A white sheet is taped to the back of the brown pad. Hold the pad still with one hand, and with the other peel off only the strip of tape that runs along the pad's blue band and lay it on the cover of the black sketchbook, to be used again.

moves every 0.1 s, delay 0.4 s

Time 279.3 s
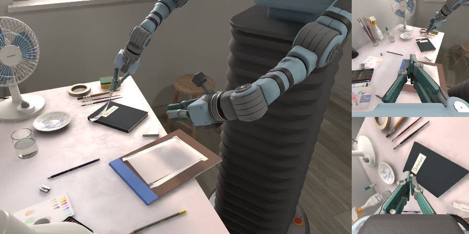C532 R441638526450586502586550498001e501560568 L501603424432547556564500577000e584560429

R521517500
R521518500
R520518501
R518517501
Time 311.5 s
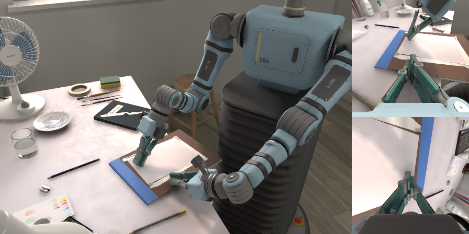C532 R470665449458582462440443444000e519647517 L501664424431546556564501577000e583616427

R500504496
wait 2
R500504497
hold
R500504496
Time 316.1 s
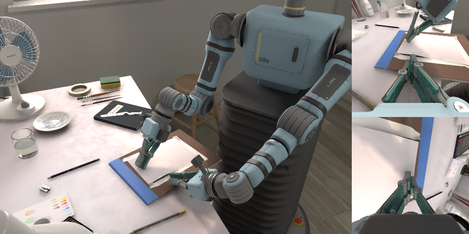C532 R472666446457582461440442444000e523648513 L501664424431546556564501577000e583615426

R502510493
hold
R503510493
R503510492
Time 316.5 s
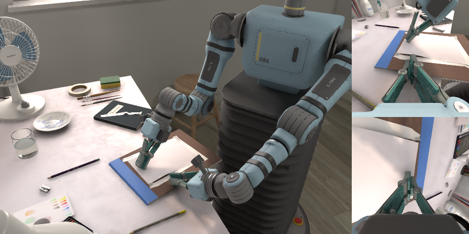C532 R473666446457582462440442444000e524648512 L501664424431546556564501577000e583615426

hold
hold
R503510492
R503510491
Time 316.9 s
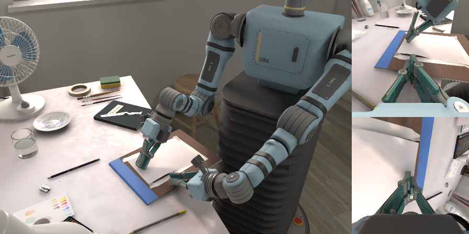C532 R473666445457582462440442444000e524648512 L501664424431546556564501577000e583615426

hold
R503510491
hold
R503510491
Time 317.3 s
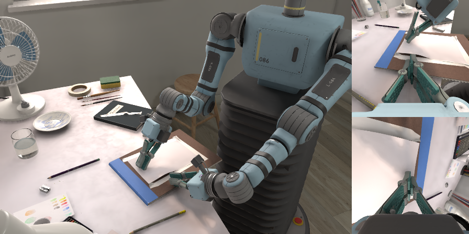C532 R473666445457582462440443444000e525648511 L501664424431546556564501577000e583615426

R503510491
R503510490
hold
R504510490
hold
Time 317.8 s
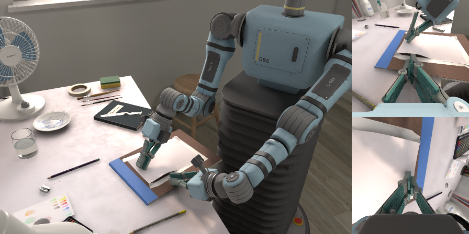C532 R473666445457582462440443444000e525648511 L501664424431546556564501577000e583615426

R503510490
R503510490
R504510489
hold
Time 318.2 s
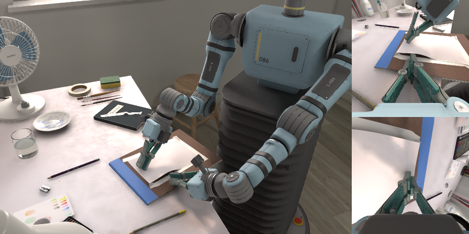C532 R474666445457582462440443444000e525648510 L501664424431546556564501577000e583615426

hold
hold
R502509492
R502508493
R501506496
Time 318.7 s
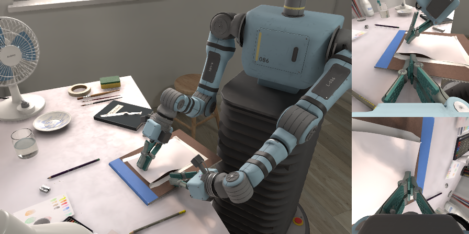C532 R474666445457582462440443444000e526648510 L501664424431546556564501577000e583615426

R500503498
R499500498499500499500
R498496498499500500500
R496493498499500501500
R496492497498500502500
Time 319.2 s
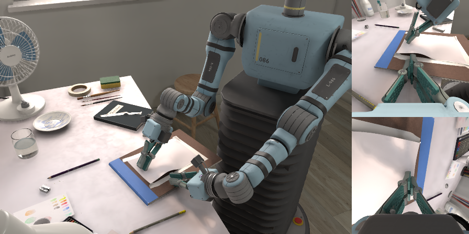C532 R474665445458582462440443444000e525648510 L501664424431546556564501577000e583615426

R495495494497500503500
R494499489497500503500
R491502485496501504500
R490502482495501506500
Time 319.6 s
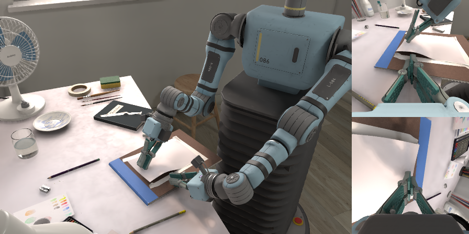C532 R474664444458582461440442444000e524648511 L501664424431545557564500577000e583615426

R491503481494500506500
R491503481494500506500
R492502483495500506500
R493502486496500505500
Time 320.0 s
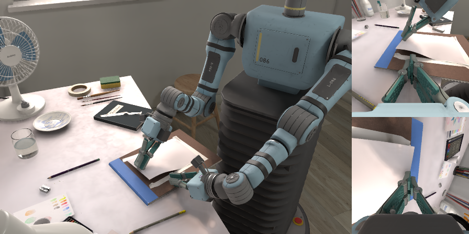C532 R472662441454577457443437448000e525648509 L501664424431546557564500577000e583615426

R495502491497500503500
R496502495
hold
hold
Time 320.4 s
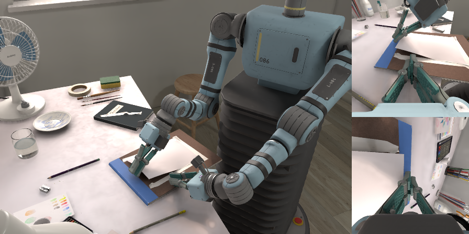C532 R469662434447570452448428453000e528648507 L501664424431546557564500577000e583615426

hold
hold
hold
R497503498
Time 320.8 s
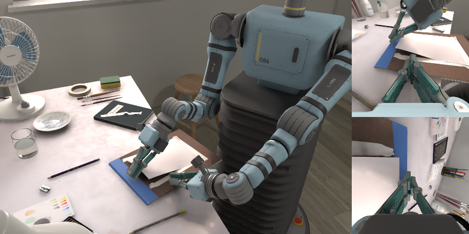C532 R468662432445567450451426455000e529648506 L501664424431546557564500577000e583615426

R497504497
hold
R498502498
hold
R498502499
R498501499 L500508500
R498498499 L501505500
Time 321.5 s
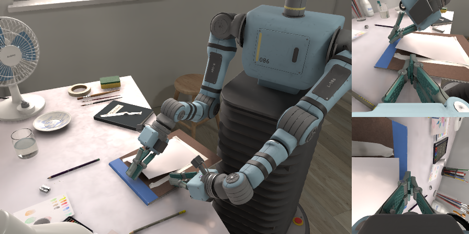C532 R468663431445567450451426455000e529648506 L501664424431546557564500577000e583615426

R500494499 L502499499
R504491501 L503491499
R509491503501500499500 L504483498500500500510
R514493506 L508477496500500500507
R517497507502501498500 L512477494500500500513
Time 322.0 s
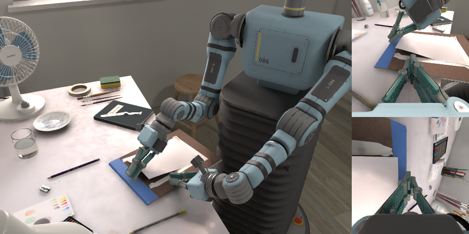C532 R467662431445567450450426455000e529648506 L501663424432546556564500577000e583617428

R518500508502501498500 L516479492
R518502507502500498500 L521482490500501501521
R514505505 L525486488
R509508503501500499500 L528487486501501500519
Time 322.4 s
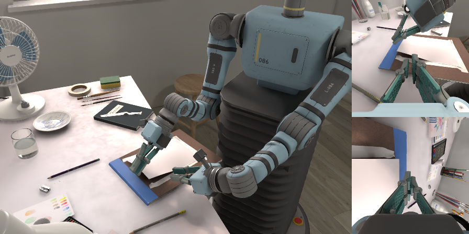C532 R471659433446568450450427454000e531648506 L503656422432547556563500577004e585623431

R504512502 L531488485
R501514501 L532487484501500500521
R500515501 L532487484
R500513500 L532487484500501500519
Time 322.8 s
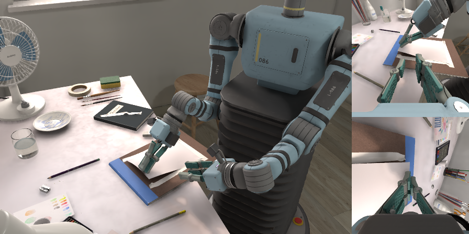C532 R478660436447570452448429453000e537649506 L512650418432547556563501577028e590627431

R500511500 L531488484
R500509500 L528488485501501500515
R499509499 L523490487
R497509498502501498500 L518493489501501500505
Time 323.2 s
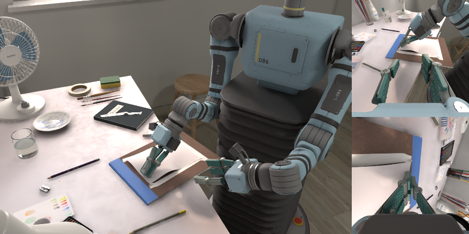C532 R478665436448571452448429453000e539650508 L525644411431547555563500578057e598631427

R493509497 L512496492
R489509495501501498500 L506498495500500500500
R485509493501501499500 L501500497
R481509490501502499500 L498501498
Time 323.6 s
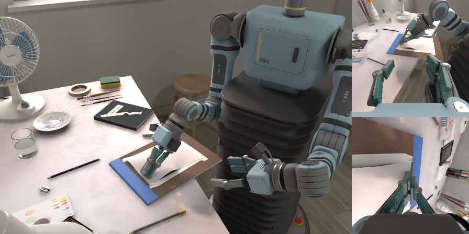C532 R478666436447569452449428454000e540650509 L536639406432547556563500577079e605631422

R479509489
R477509488500502500500
R478508489500502500500
R480508490500502499500
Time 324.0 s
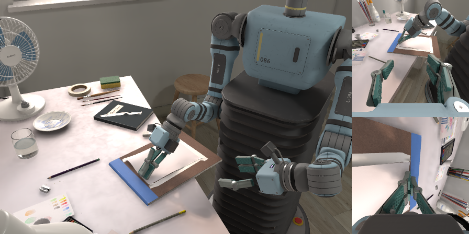C532 R476666435447570453447429454000e537650507 L540638405431547556563501577080e609631421

R478508489500502499500
R478508489501502499500
R478508489501502499500
R478506489500502500500
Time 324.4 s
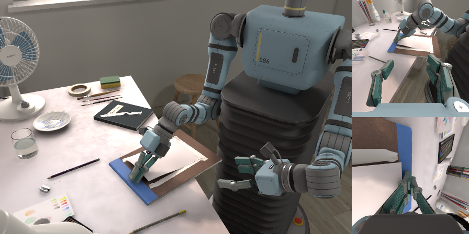C532 R468666430445570455446429455000e531648504 L540638405432547556563501577080e609631420

R481500490499502500500
R483500492499502500500
R482500492499502500500
R483500492500502501500
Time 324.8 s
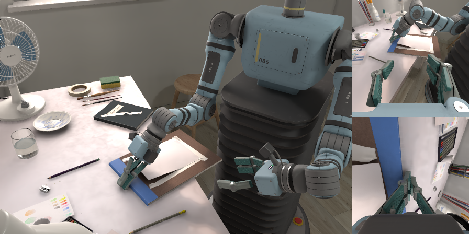C532 R460668426444571457444430456000e525645499 L539639404432547556563500577080e609631420

R485500492500502501500
R488500493
R490500495500501500500
R491500496500501500500
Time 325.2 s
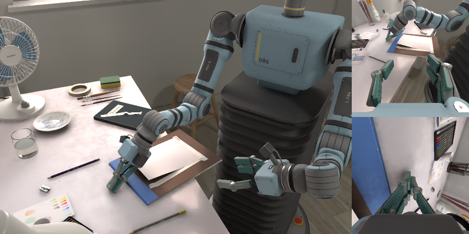C532 R453668422443571458442430458000e519641495 L539638405432547556563500577080e609631420

R493500497
R496500498
hold
hold
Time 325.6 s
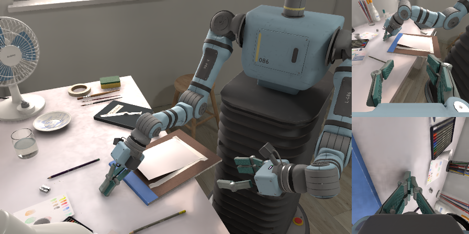C532 R448668420442571460442430459000e516638492 L539639404432547556563500577080e609631420

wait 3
R501499501
R502498502
hold
hold
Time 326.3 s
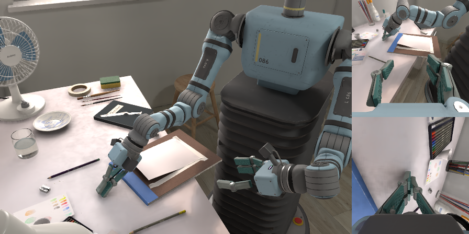C532 R446668419442571460442429459000e514636491 L539639404432547556563500577080e609631420

hold
R500496500
R500492500
R501487501
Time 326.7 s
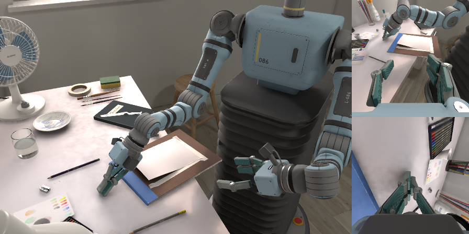C532 R447668419442571460442429459000e515637491 L539639404432547556563500577080e609631420

R502484503
R507484509501499499500
R512486515502498497500
R518490522503497496500
R521496528503497496500
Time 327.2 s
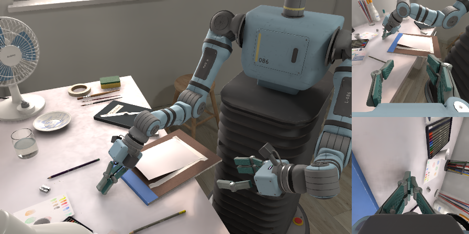C532 R447665420442571460442429459000e514637491 L539639404432547556563500577080e609631420

R525500533504496496500
R526502534504496495500
R526502534504495495500
R526502534504495494500
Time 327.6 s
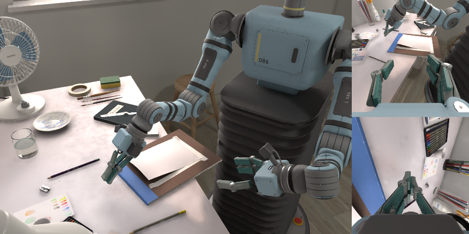C532 R452659425445573460441432457000e515639495 L539639404432547556564500577080e609631420

R523503531504496495500
R520503527504497495500
R515506520504498496500
R510510513503498497500
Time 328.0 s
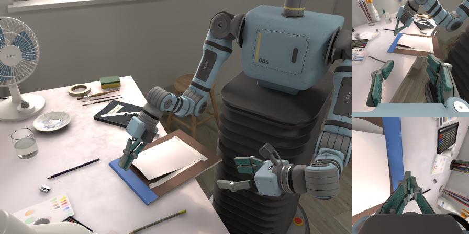C532 R462658439451578460440437450000e517644506 L539639404432547556564500577080e609631420

R506514506
R502516503
R501515501
R500513500
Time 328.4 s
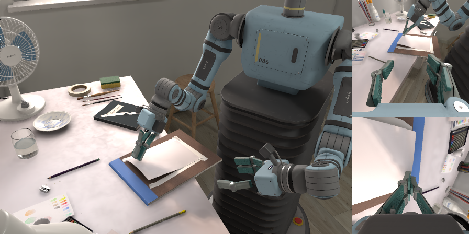C532 R470659450458582461439443445000e517646517 L539639404432547556564500577080e609631420

R500509500
R500509501
hold
hold
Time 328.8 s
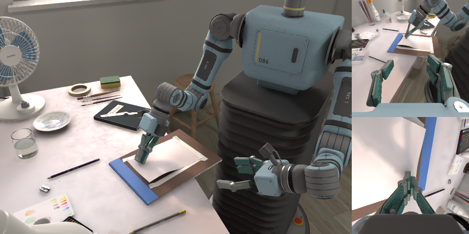C532 R471665452459583462439444443000e519647520 L539639404432547556563500577080e609631420

R499509502
hold
R498509502
hold
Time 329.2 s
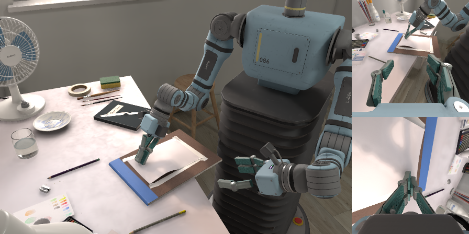C532 R471666452458582461440443444000e519648521 L540638405432547556563500577080e609631420

R497509503
hold
R497509503
R497509504
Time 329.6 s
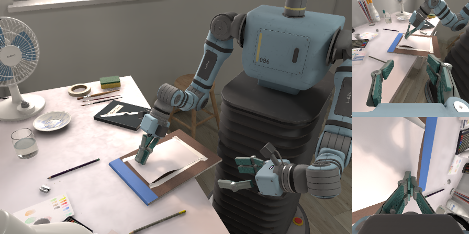C532 R472666452458582461440443444000e519648521 L540638404432547556563500577080e609631420

R496509504
L498500500
R496509504
R496510505
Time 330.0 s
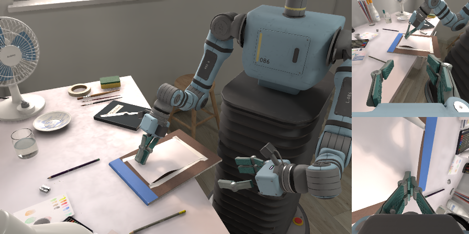C532 R471666452459582461440443444000e519647521 L540638404432547556563500577080e609631420

hold
R495509505
hold
R495510505
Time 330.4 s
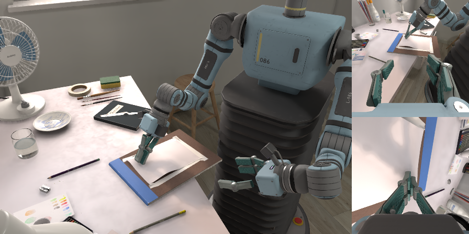C532 R471666452459582461440443444000e518647522 L540638404432547556563500577080e609631420

R495510505
R495510506
hold
R494510506
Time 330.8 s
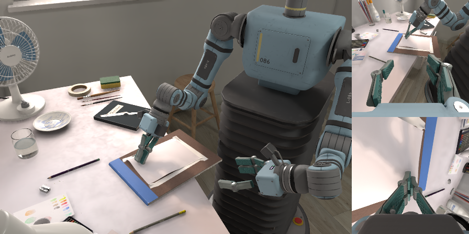C532 R471666452459582460440443444000e518647523 L540638404432547556563500577080e609631420

hold
hold
hold
hold
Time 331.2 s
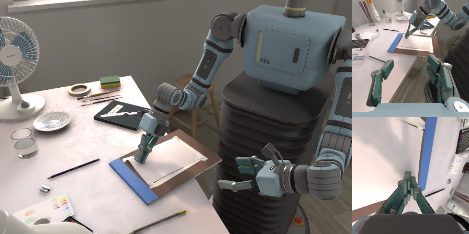C532 R471666452459582460440443444000e517647523 L540638404432547556563500577080e609631420

hold
hold
hold
hold
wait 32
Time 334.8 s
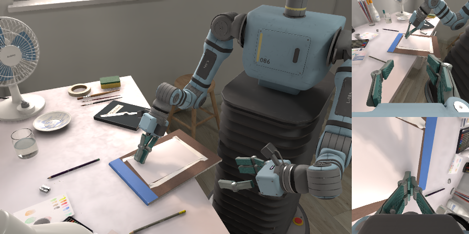C532 R471666453459582460440443444000e517647523 L540638404432547556564500577080e609631420

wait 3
R496508504
R497507503
R498505501
R499502500
R499498500501501500500
R499494499500501501500 L499500500
R498492495498500502500
R498492490497500504500
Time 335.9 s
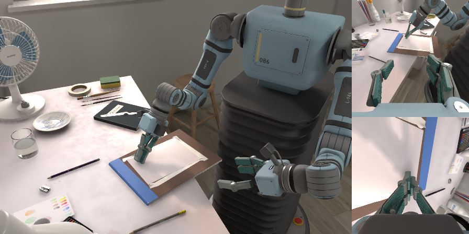C532 R471665453459583461440444444000e517647523 L539638404432547556564500577080e609631420

R497496485495500505500
R495499481494500507500
R494501477492501508500
R494501476492501509500
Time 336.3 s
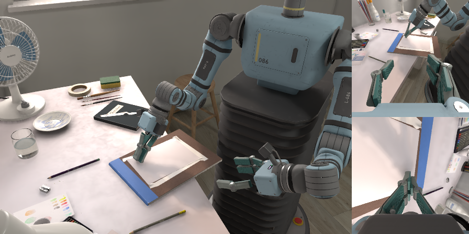C532 R470663452457581460440442445000e518647521 L539638404432547556563500577080e609631420

R495501477492501509500
R495501479492500509500
R496502484494500507500
R498505490496500505500
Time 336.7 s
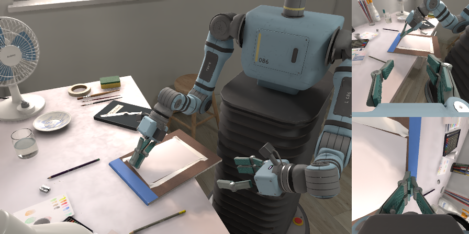C532 R468663443450573454446432451000e523648516 L539638404432547556563500577080e609631420

R499508495
R499510498
R500510500499500500500
R501510501
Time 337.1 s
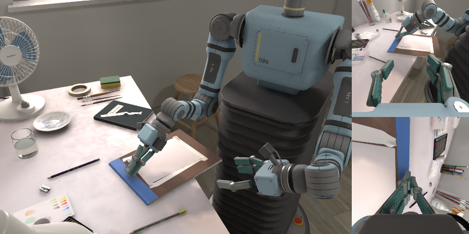C532 R466664435443563448453423457000e529649512 L539638404432547556563500577080e609631420

R501512501
R500512501
R498512500
R495512498502501497500
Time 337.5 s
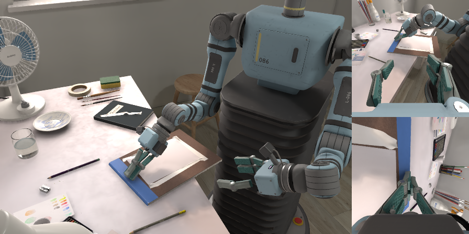C532 R466666434441560446455420460000e530650513 L539638405432547556564500577080e609631420

R493513497
R490513496502501498500
R489513496
R488513496502501498500
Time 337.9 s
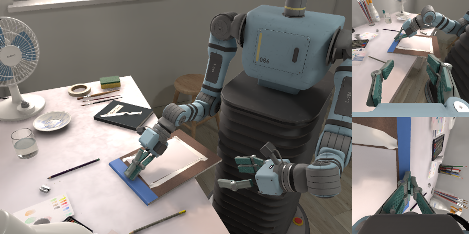C532 R466666434440559446456420460000e531650513 L540638405432547556563501577080e609631420

R489514496
R489514496
R489514496501501498500
R489514496
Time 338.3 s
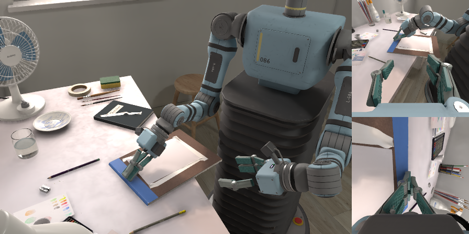C532 R464666433440560447455420461000e529649512 L540638405431547556563501577080e609631420

R490514496502501498500
hold
hold
hold
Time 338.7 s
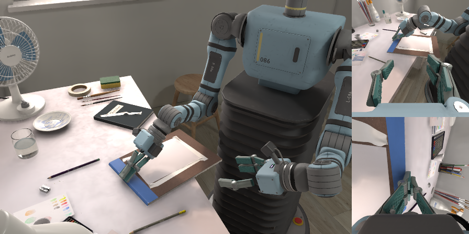C532 R462666432440560447454420461000e527649511 L540638405431547556563501577080e609631420

R501500502 L500500500
R501494502
R500484501
R501476501
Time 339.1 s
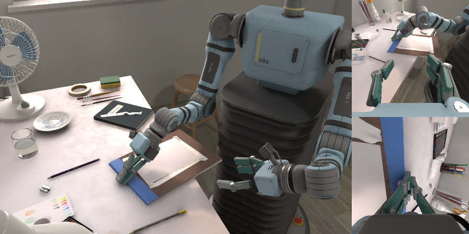C532 R459668431440561448454421461000e526648509 L539638404432547556564500577080e609631420

R504474502500500499500
R508477505500499496500
R515485509501498493500
R523492513501497490500
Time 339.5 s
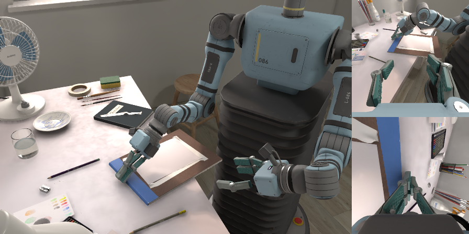C532 R459664431440562449453421460000e525648509 L539639404432547556564500577080e609631420

R530498517501496486500
R536500521501495484500
R542501525501494481500
R545501526501494479500
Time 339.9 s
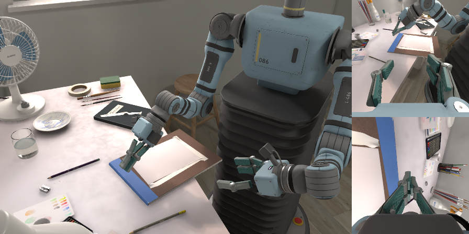C532 R464656434446566448448425459000e523647509 L539639404432547556564500577080e609631420

R549502528502493477500
R550502529502493476500
R552501531502493476500
R552501531502493475500
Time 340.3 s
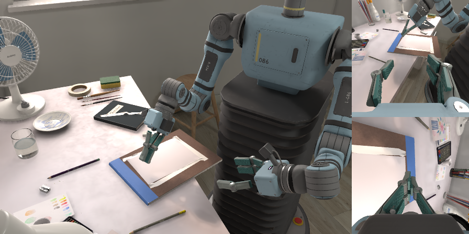C532 R479656443465576446436438455000e521648516 L539639404432547556564500577080e609631420

R552501530502492476500
R550500529502492476500
R546500527502493478500
R542500524502494480500
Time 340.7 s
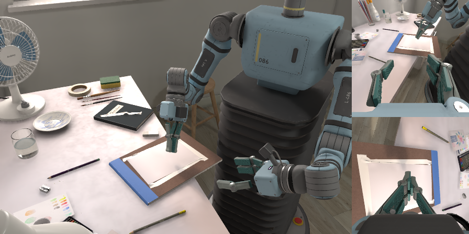C532 R499656455494583445425460448000e516646530 L539639404432547556564500577080e609631420

R535500520501495483500
R530501517501495485500
R521506513501496489500
R513511508501498493500
